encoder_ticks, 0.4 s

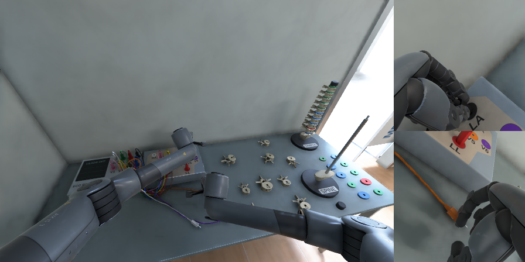R joints 41 38 -73 104 19 -71 76, 522 -30 22, -9 -3 -100, 99 9 -10, 10, tips 18 28 108, 25 64 109, 6 43 75, -13 40 67. L joints 55 18 -59 53 17 -48 61, 767 64 81, 17 2 -99, -99 0 -17, 1, tips 17 -39 122, 25 -59 125, 6 -55 122, -14 -43 56. Torso joints 619. Base. Camera 131 3 668, 80 2 -60, 3 -100 0
2517,2475,1213,3228,2263,1239,2911,10,18,28,108,25,64,109,6,43,75,-13,40,67,2678,2255,1375,2654,2246,1498,2739,1,17,-39,122,25,-59,125,6,-55,122,-14,-43,56,619,0,0,2048

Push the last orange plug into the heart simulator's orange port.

2522,2472,1218,3224,2274,1233,2909,7,17,29,108,25,63,109,6,44,75,-13,40,66,2682,2242,1370,2627,2258,1507,2732,0,19,-51,118,24,-51,123,6,-50,120,-14,-43,56,618,0,0,2048
